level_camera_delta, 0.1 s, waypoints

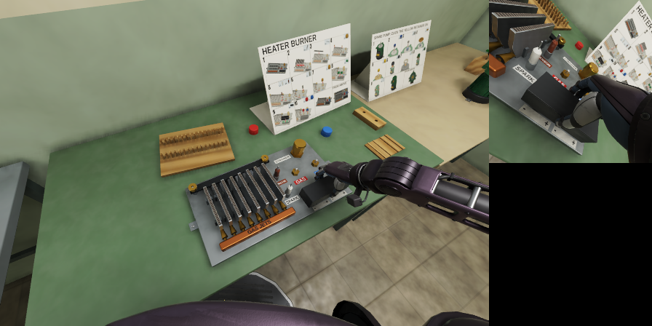R 239 488 276, 0 100 -1, -45 1 89, 43, tips 14 13 106, 21 68 106, 3 68 105, -8 34 56, -18 33 50. Base. Camera 533, 0 80 60, 100 0 0

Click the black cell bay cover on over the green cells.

R501511499500500499486t499508498i498490498m502490497r500500497l501500498 B500501500
